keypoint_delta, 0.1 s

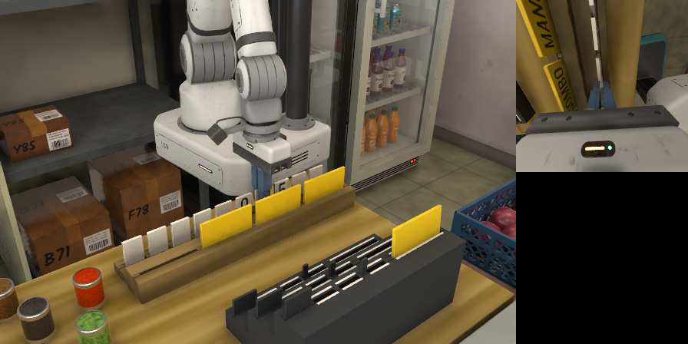R 3 513 836, 0 100 -1, -60 0 80, 4. Base. Camera 558, 0 49 87, 100 1 0

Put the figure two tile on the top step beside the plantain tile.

R500498500497499504503499496 B500500500
